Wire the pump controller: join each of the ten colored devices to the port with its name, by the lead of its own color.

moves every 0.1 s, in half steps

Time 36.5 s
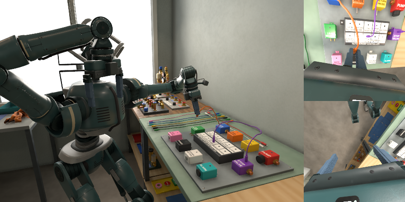C515 R464544395500600500555500583110e399511365 L562587479529595492508490401010e540565551

L608492411510504448500
L606500412510504452500
R500500500 L595532422510504456500
L581562437510504462500
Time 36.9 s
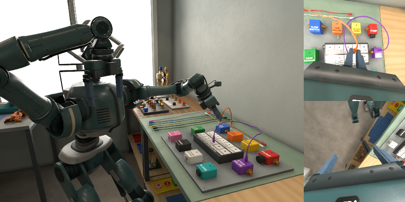C515 R464544395501600500555500583110e399511365 L582587462557582497503495400010e546566533

L552580464507504472500
L525582485505502482500
L508566496
L502546500
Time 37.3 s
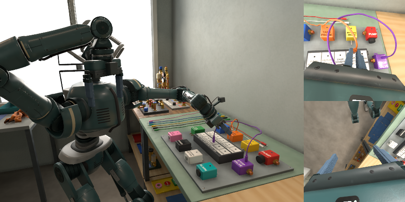C515 R464544395501600500555499583110e399511365 L591604456571571500501499400010e547573529

L500528502
L500512502
hold
L500502500
